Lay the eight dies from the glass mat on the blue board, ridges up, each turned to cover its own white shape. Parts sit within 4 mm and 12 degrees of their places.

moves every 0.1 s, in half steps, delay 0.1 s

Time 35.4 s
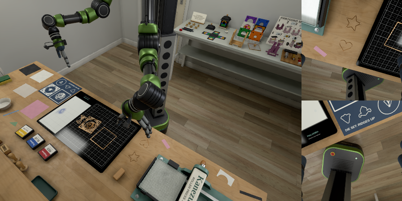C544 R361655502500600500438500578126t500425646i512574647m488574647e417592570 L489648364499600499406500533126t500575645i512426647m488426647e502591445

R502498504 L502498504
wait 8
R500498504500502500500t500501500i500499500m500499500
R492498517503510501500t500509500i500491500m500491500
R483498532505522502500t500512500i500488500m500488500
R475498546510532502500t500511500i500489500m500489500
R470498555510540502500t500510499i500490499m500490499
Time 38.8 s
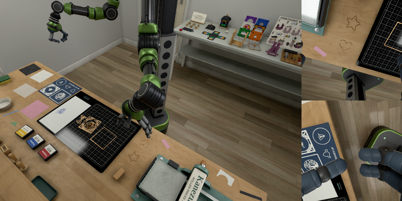C544 R338646551502600503570496572016t500484628i512517630m488517630e430603592 L489648364499600499406500533126t500575645i512426647m488426647e502591445

R494490527495522504500
R498494514
hold
hold
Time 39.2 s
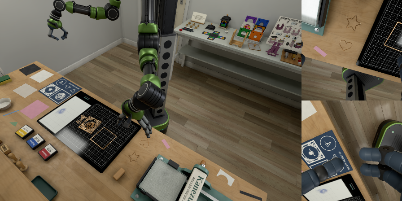C544 R337644554501600500578499562020t500481630i512518631m488518631e431604593 L489648364499600499406500533126t500575645i512426647m488426647e502591445

hold
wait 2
R502498505
hold
hold
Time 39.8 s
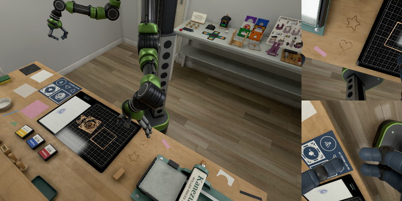C544 R337644555500600500578499562020t500481630i512518631m488518631e431604593 L489648364499600499406500533126t500575645i512426647m488426647e501591445

hold
hold
B501501505
B502504513
B503506522
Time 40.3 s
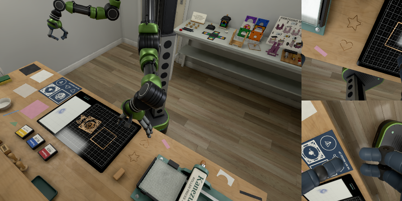C544 R337644552501600500577499564020t500481630i512518631m488518631e430604591 L492647363499600498405500532126t500575645i512426647m488426647e503591444

B504509531
B505511540
B506513548
B507515556
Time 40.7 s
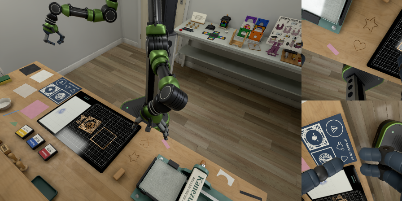C544 R339644528500600500569499572020t500481630i512518631m488518631e427604579 L514648358500600499402500520126t500575645i512426647m488426647e516591441

B508517562
B508519568
L501498502 B509520572
B509521576
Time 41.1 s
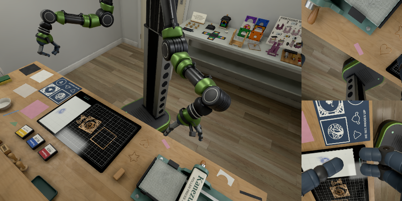C544 R348644487500600501553499585020t500481630i512518631m488518631e424604555 L554648357500600499400500500126t500575645i512426647m488426647e540591438

B510522579
B510523581
B510523581
B509523581
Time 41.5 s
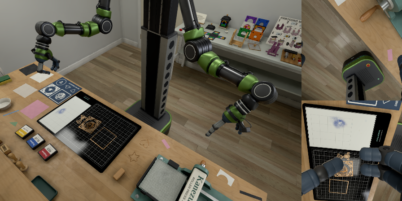C544 R370644443500600501531499595020t500481630i512518631m488518631e427604527 L601648366500600499403500476126t500575645i512426647m488426647e567591441

B509522580
B509521577
B509520573
B509519568
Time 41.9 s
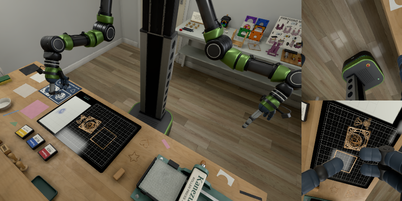C544 R401644406500600501508499600020t500481630i512518631m488518631e437604501 L643648385500600499411500454126t500575645i512426647m488426647e593591450

B508517562
B507515556
B506514549
B505512541
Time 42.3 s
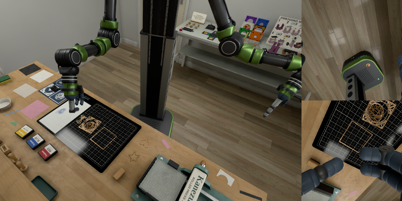C544 R428644384500600501491499600020t500481630i512518631m488518631e447604484 L671648405501600499420500439126t500575645i512426647m488426647e610591461

B504509532
B503506523
B502503514
hold
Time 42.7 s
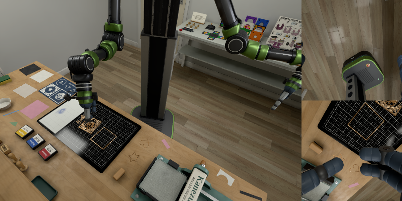C544 R441644376500600501484499599020t500481630i512518631m488518631e452604478 L682648415501600499425500434126t500575645i512426647m488426647e616591466

hold
hold
hold
hold
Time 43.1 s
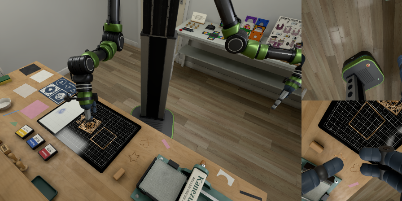C544 R441644376500600501483499599020t500481630i512518631m488518631e453604477 L681647416501600499425500434126t500575645i512426647m488426647e617591466

hold
R499502503 L499502503
R496510502e499510498 L496508502e499512498
R495524502e499524498 L495520502e499524498
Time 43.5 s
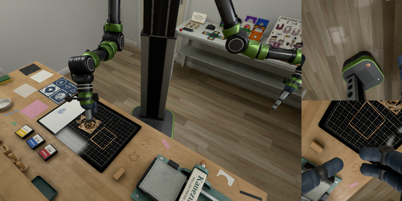C544 R441645376500600501483499599020t500481630i512518631m488518631e453604477 L682648415501600499425500434126t500575645i512426647m488426647e617591466

R497536503e499538498 L496534502e501538497
R499548503e499546498 L499546503e502546499
R499558503e500552500 L499558503e502550499
R499562503e500552500 L499562503e502552499
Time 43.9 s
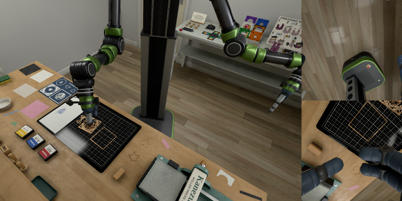C544 R441653376500600501483499599020t500481630i512518631m488518631e453612477 L681656415501600499425500434126t500575645i512426647m488426647e617599466

R499558503e500552500 L499556503e502552499
R499554503e499552498 L499552503e502552499
R497552503e499552498 L497548503e502552499
R497552503e499552498 L497550503e502552499
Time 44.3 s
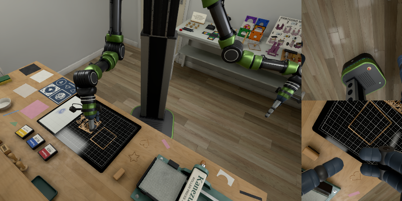C544 R441662376500600501483499599020t500481630i512518631m488518631e453618477 L682665415501600499425500434126t500575645i512426647m488426647e617605466

R498548501e499552498 L496548502e502552499
R498550501e501552497 L498550501e501552497
R498550501e501552497 L498550501e501552497
R499552503e499552498 L499550503e502552499
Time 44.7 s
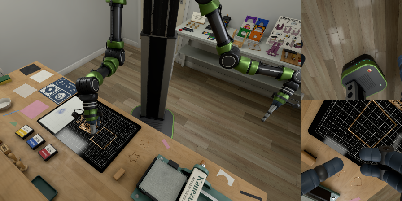C544 R441672376500600501483499599020t500481630i512518631m488518631e453630477 L681675415501600499425500434126t500575645i512426647m488426647e617617466

R499552503e499552498 L499550503e502552499
R499552503e499552498 L499550503e502552499
R499550503e499552498 L499548503e502552499
R499552503e499552498 L499550503e502552499
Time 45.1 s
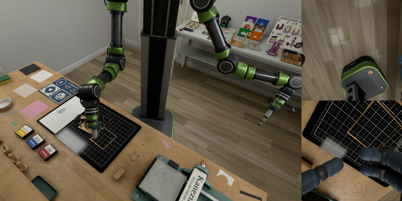C544 R441680376500600501483499599020t500481630i512518631m488518631e453637477 L682684415501600499425500434126t500575645i512426647m488426647e617624466

R499552503e499552498 L499550503e502552499
R499550503e499552498 L498550501e500552500
R498546501e499552498 L498546501e500552500
R498538501e500552496 L496536502e500552500
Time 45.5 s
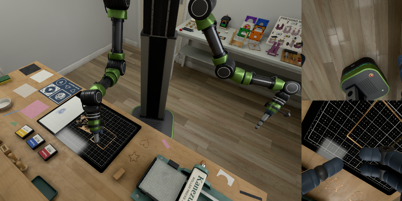C544 R441689376500600501483499599020t500481630i512518631m488518631e453646477 L682693415501600499425500434126t500575645i512426647m488426647e617633466

R498526501e500538496 L497526503e500540500
R497514503
hold
hold
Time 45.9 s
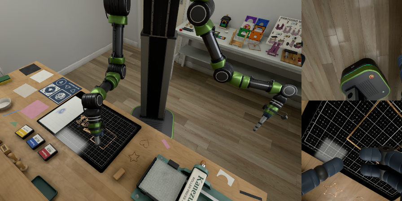C544 R441693376500600501483499599020t500481630i512518631m488518631e453653477 L681697416501600499425500434126t500575645i512426647m488426647e617640466

R499500503
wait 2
R501532502
R501564502
R501586502
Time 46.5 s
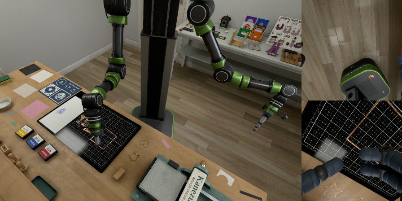C544 R441695376500600501483499599020t500481630i512518631m488518631e453653477 L681697416501600499425500434126t500575645i512426647m488426647e617640466

R501586502
R499580503
R499572503497500499500
R499556503
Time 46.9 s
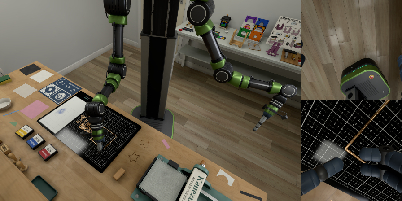C544 R441709376500600501483499599020t500481630i512518631m488518631e453654478 L681697416501600499425500434126t500575645i512426647m488426647e617640466

R499542503
R499524503
hold
L498498501
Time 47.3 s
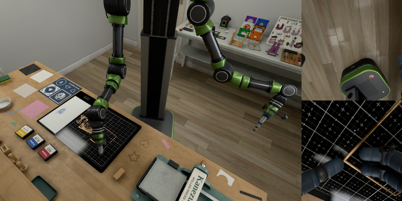C544 R441717376500600499483501599019t500482628i512518631m488518631e453654478 L681697416501600499425500434126t500575645i512426647m488426647e617640466

hold
Rt500498502
hold
Rt500503501i500495500m500495500
hold
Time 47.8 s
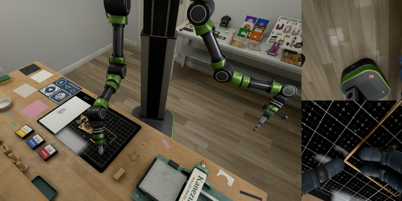C544 R441717376500600499483501599019t500482628i512518631m488518631e453654478 L681697416501600499425500434126t500575645i512426647m488426647e617640466

Rt500504501i500495500m500495500
Rt500504501i500495500m500495500
Ri500495500m500495500
Rt500500501i500499499m500499499
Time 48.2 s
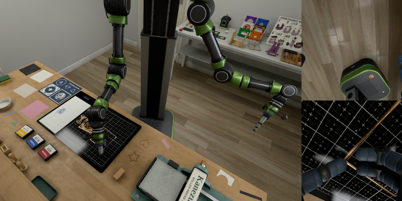C544 R441717375500600499483501599010t500485629i512512631m488512631e453654478 L681697416501600499425500434126t500575645i512426647m488426647e617640466

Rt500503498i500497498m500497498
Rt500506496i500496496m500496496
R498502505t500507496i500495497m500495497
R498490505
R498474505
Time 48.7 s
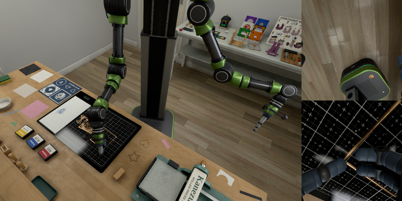C544 R441717376500600499483501599011t500485628i512513630m488513630e453654478 L681697415501600499425500434126t500575645i512426647m488426647e617640466

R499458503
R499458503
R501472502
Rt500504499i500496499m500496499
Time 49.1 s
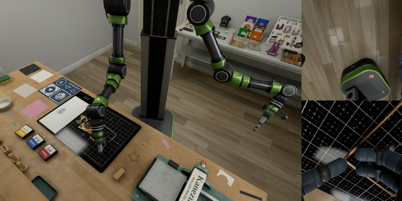C544 R441712376500600500483500599005t500489627i512510629m488510629e453654479 L681697415501600499425500434126t500575645i512426647m488426647e617640466

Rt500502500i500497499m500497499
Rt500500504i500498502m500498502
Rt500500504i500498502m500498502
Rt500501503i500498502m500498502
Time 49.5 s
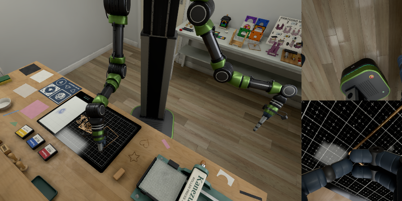C544 R442711376500600500483500599000t500492627i512506629m488506629e453654479 L681697415501600499425500434126t500575645i512426647m488426647e617640466

Ri500501501m500501501
R499492503t500500501i500502501m500502501
R499482503t500495501i500507501m500507501
R499472503t500490500i500510500m500510500
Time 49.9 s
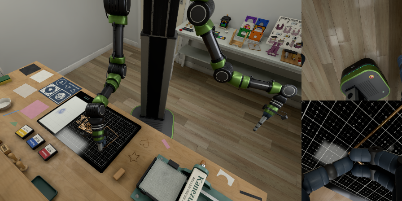C544 R442710376500600500483500599000t500493629i512506631m488506631e453654479 L681697416501600499425500434126t500575645i512426647m488426647e617640466

R497462503t500489500i500511500m500511500
R497466503
hold
hold
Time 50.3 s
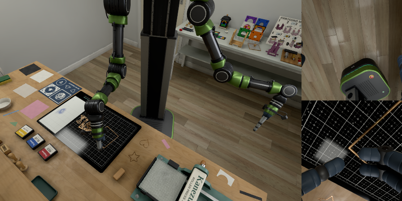C544 R441705376500600500483500599019t500482630i512517631m488517631e453654479 L681697416501600499425500434126t500575645i512426647m488426647e617640466

R498496501
hold
hold
R502522505500508500500
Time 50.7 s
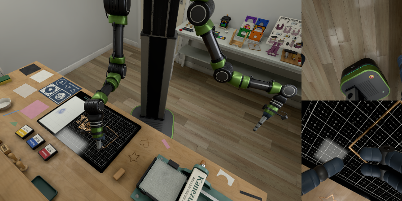C544 R441704376500600500483500599020t500481630i512518631m488518631e453654479 L681697415501600499425500434126t500575645i512426647m488426647e617640466

R505546511500514500500
R507560515500516500500
R505556511500512500500
R501550508
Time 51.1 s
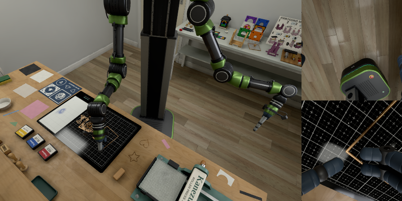C544 R442712378500600500491500600020t500481630i512518631m488518631e454654481 L681697416501600499425500434126t500575645i512426647m488426647e617640466

R500542504
R499528503
R499514503
hold
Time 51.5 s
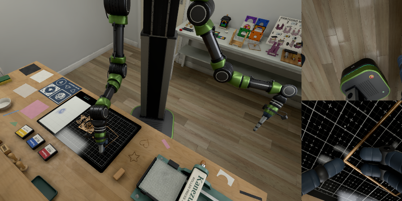C544 R443717378500600500492500600019t500482628i512518631m488518631e454654481 L681697416501600499425500434126t500575645i512426647m488426647e617640466

hold
Rt500502501i500496500m500496500
Rt500503501i500495500m500495500
Ri500495500
Rt500503501i500495500m500495500
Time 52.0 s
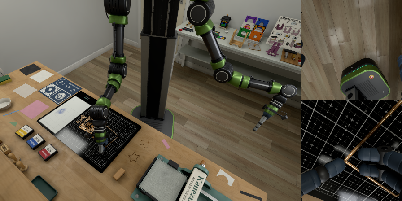C544 R443717377500600499492501600013t500484628i512514630m488514630e454654481 L681697416501600499425500434126t500575645i512426647m488426647e617640466

Rt500503501i500495500m500495500
Rt500503501i500495500m500495500
Rt500501500i500499499m500499499
Rt500503498i500497498m500497498
Rt500506496i500495496m500495496
